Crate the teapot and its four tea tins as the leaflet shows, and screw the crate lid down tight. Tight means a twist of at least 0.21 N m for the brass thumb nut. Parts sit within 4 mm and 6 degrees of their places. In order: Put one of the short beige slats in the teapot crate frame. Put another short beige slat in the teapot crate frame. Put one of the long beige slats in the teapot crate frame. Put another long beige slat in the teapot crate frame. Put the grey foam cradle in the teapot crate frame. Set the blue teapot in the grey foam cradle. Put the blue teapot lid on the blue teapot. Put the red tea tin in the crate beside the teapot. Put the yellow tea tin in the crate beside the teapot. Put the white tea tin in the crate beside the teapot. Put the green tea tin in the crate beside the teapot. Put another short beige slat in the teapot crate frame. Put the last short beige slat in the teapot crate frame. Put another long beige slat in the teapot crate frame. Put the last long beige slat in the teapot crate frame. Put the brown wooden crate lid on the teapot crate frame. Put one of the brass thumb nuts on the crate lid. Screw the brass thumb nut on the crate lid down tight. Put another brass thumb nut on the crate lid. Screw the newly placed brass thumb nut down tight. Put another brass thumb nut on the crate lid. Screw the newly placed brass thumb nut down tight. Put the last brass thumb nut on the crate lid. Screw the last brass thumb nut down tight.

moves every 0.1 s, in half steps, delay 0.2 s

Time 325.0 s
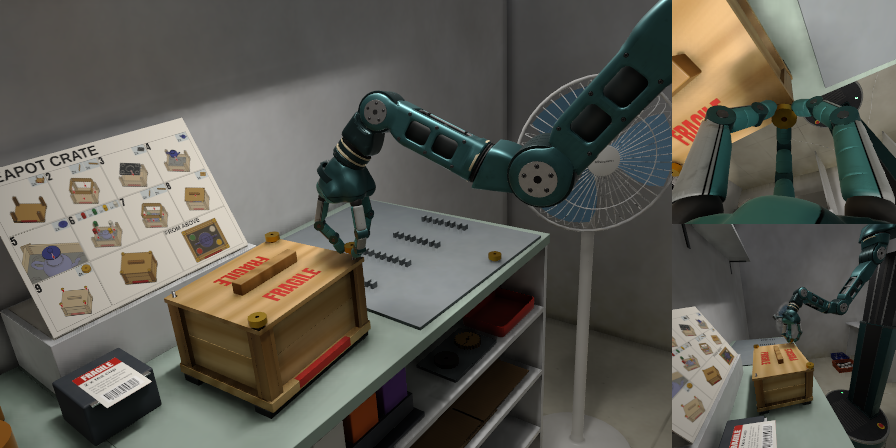C522 R496607493499600500598501482021t500482651i516509651m483510651e567570458

Rt499525486i468485478m534479473
R500512500t499525486i468485478m534479473
R500500500t499525486i468485478m534479473
R500486500t499525486i468485478m534479473
R498482500500488500500t499525486i468485478m534479472
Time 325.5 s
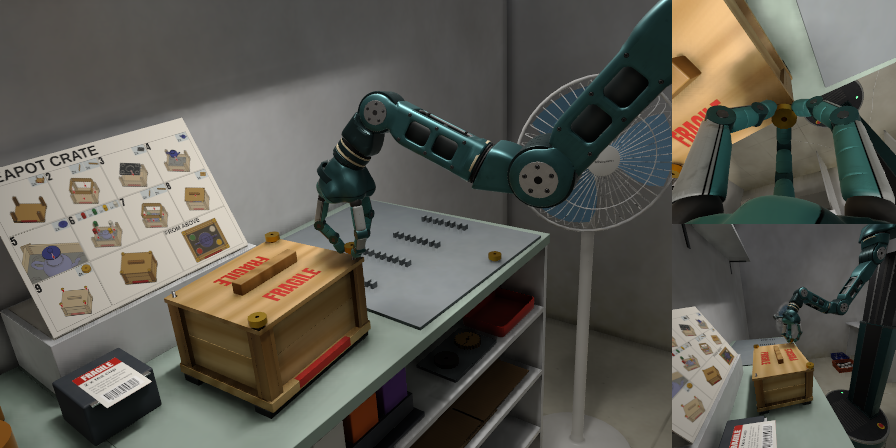C522 R496607493500600500598500482021t500482651i516509651m483510651e567570458

R498484500500474500500t499525486i468485478m534479472
R502488500500466500500t499525486i468485478m534479472
R502488500500464500500t499525486i468485478m534479472
R500490500500464500500t499525486i468485478m534479472
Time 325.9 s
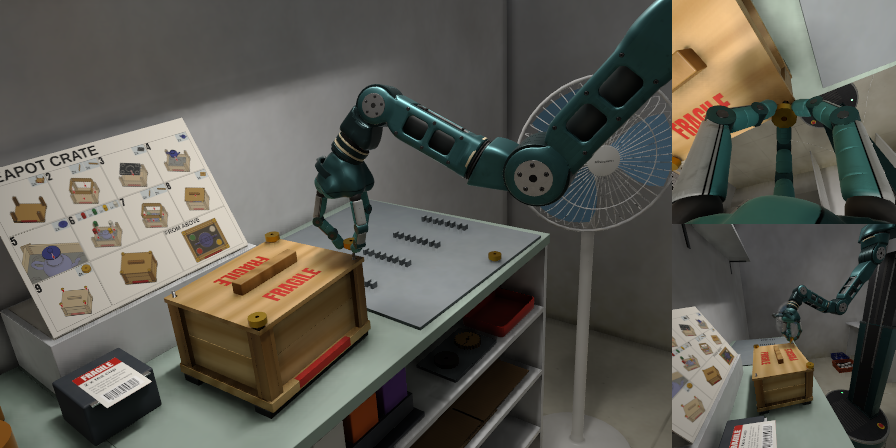C522 R496604493500600500600500497021t500482651i516509651m483510651e566569460

R498492500498464500500t499525486i468485478m534479472
R498492500498464500500t499525486i468485478m534479472
R500490500500462500500t499525486i468485478m534479472
R502490500500462500500t499525486i468485478m534479472
